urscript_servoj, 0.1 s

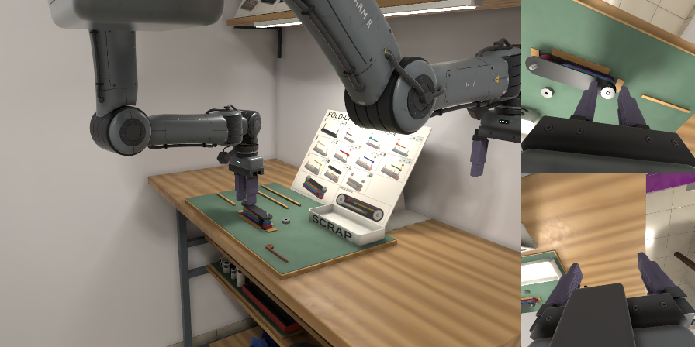R joints 39 -3 -5 61 2 -100 3, 636 -193 224, 0 0 -100, 0 -100 0, 94. L joints -7 -2 15 98 11 -90 -16, 370 347 63, 0 -1 -100, -17 98 0, 35. Torso joints 650. Base. Camera -161 -628 452, 49 83 -28, 86 -51 0
servoj([0.6797, -0.0546, -0.0797, 1.0680, 0.0432, -1.7497, 0.0536]) # right
rq_move(0) # right
servoj([-0.1291, -0.0382, 0.2568, 1.7073, 0.1976, -1.5757, -0.2820]) # left
rq_move(160) # left
set_torso([0.650])
set_base([0.000, 0.000, 0.0000])

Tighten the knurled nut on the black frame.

servoj([0.6809, -0.0547, -0.0796, 1.0667, 0.0432, -1.7492, 0.0537]) # right
servoj([-0.1223, -0.0266, 0.2057, 1.6984, 0.4181, -1.5708, 0.0219]) # left
